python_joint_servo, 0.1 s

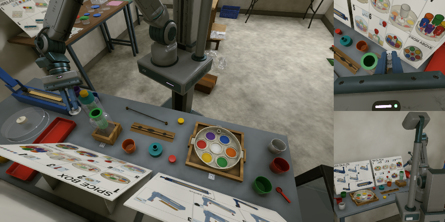R joints -2 29 -18 109 -109 -55 -123, 607 32 220, 36 61 -71, 87 -50 1, 10. Torso joints 539. Base. Camera 652 541 626, -47 -43 -77, -64 76 -4
arm.servo_j([-0.033, 0.506, -0.316, 1.900, -1.900, -0.963, -2.154])
arm.gripper.move(0.010)
torso.move(0.539)
base.move(0.000, 0.000, 0.000)

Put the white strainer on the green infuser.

arm.servo_j([-0.078, 0.342, -0.314, 2.180, -1.702, -0.739, -2.191])
arm.gripper.move(0.000)
